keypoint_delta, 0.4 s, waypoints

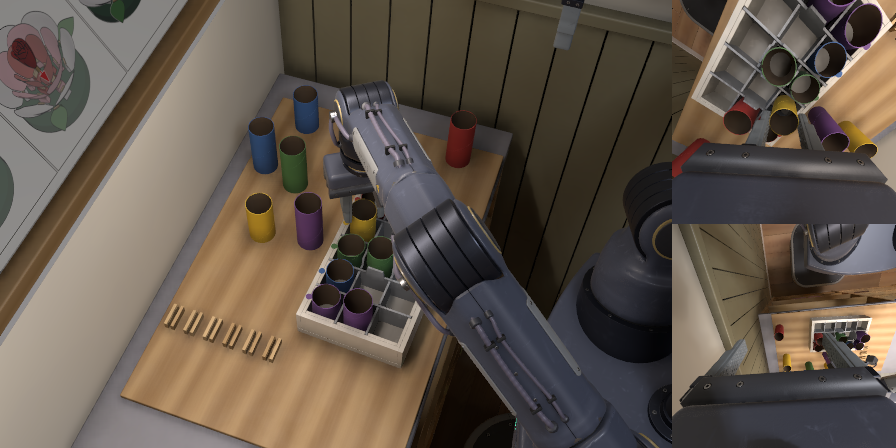R 299 782 890, -1 100 0, -35 0 -94, 110. L 28 1077 784, 0 100 0, -98 0 -20, 39. Base. Camera 1183, -1 82 58, 100 1 0

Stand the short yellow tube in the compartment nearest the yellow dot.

R499501500500499501502500500 L500512499505500504495500500 B500500500
